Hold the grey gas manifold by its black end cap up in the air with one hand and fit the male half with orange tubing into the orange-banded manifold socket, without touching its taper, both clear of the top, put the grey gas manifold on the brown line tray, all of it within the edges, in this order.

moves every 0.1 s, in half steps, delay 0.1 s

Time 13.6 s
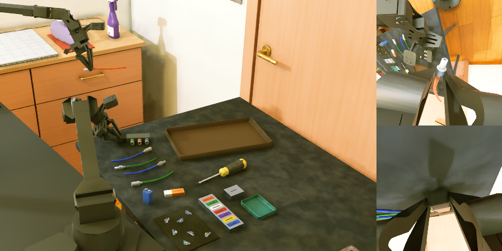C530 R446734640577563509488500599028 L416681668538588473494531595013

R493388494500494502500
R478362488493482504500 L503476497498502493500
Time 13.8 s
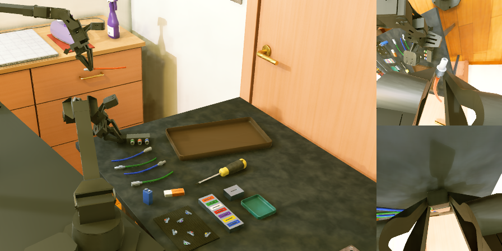C530 R446733639577563508488503599028 L416681668538588473494531595013

R460354479484466506500 L508480492498506493500
R441362466475452508500 L520484480496514491500
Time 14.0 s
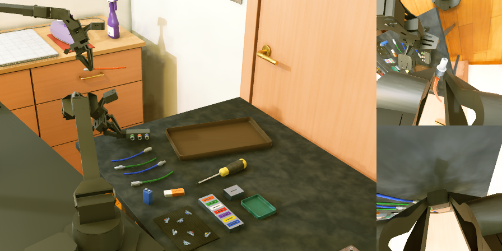C530 R446726638577564508485506599028 L416681668538588473495532595013

R427370454473442510500 L533486467495524488500
R421380447471436509500 L547492454491534485500
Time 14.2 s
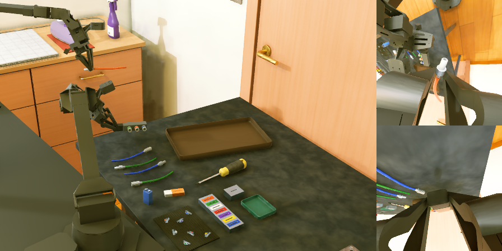C530 R442718636574566511473515595028 L416681667538588471498532595013

R422388443471432509500 L554492444488542482500
R426396442473432508500 L559496439486544482500
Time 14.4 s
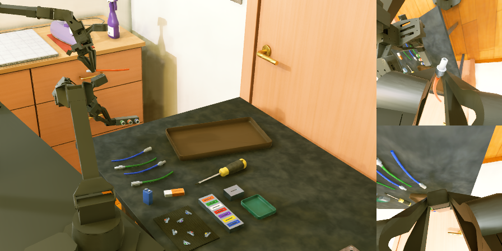C530 R436711631570569516456525586028 L420681665538586467507533594013

R431404445476434506500 L562500437487544480500
R442416452482442506500 L562506435487544480500
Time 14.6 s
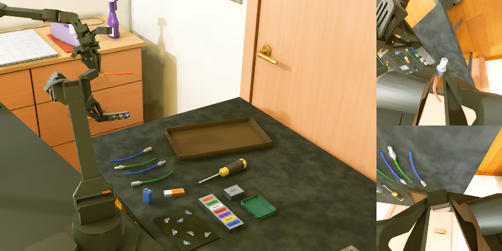C530 R430705626566572522440533573028 L424682660537584459520536591013

R454430461488454505500 L558510434487540480500
R472446474497470505500 L554508435486532482500
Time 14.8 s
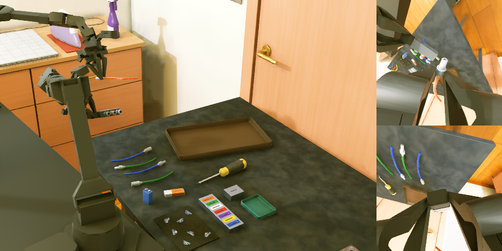C530 R425700622561575527427538557028 L429684655535580452534537587013

L547502438489524485500
R495464495505494503500 L536492447
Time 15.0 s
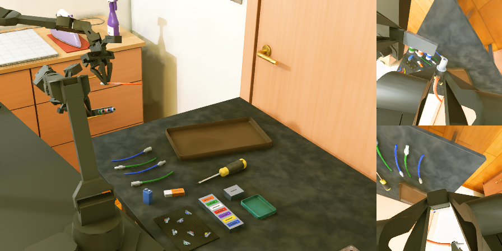C530 R422698619557577530422540548028 L433687651533577446544538581013

L525486459
hold
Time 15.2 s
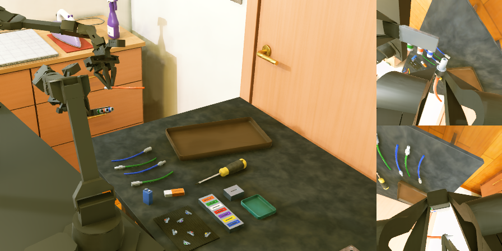C530 R421698619556577530421540546028 L436688646532576443549539578013

L509480488
hold
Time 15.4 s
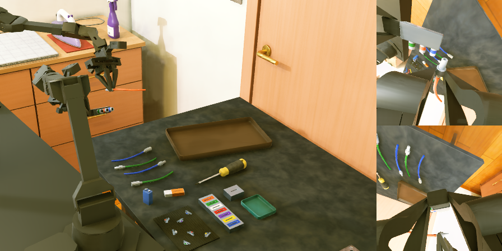C530 R421698619556577530421540546028 L437688644531575442550539578013

hold
hold
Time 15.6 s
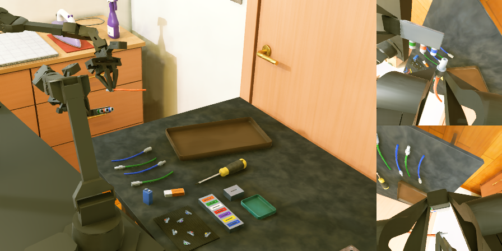C530 R421698619556577530421540546028 L438688644532575442550539578013

L510480492
L519480482498498493500
L529482466
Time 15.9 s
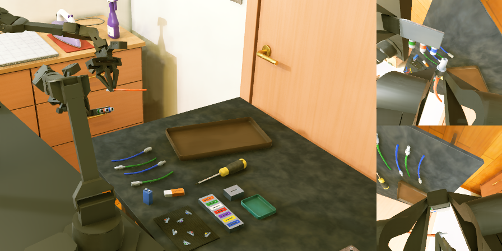C530 R421698619556577530421540546028 L438688643532575442549539578013

L540484450497498489500
L543488437497500489500
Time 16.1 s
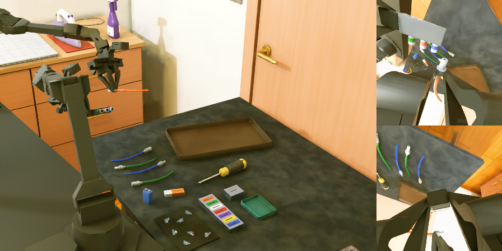C530 R421698619556577530421540546028 L440688641533575442549539578013

L541490428495500486500
L530492425495500486500
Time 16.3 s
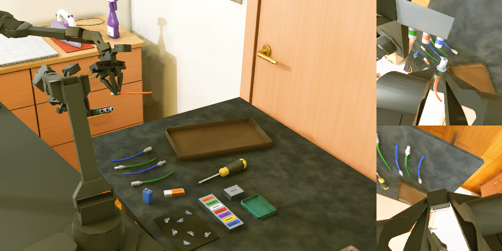C530 R421698619556577530421540546028 L444689636534574441549539578013

L518490424494500484500
L503488431494500484500
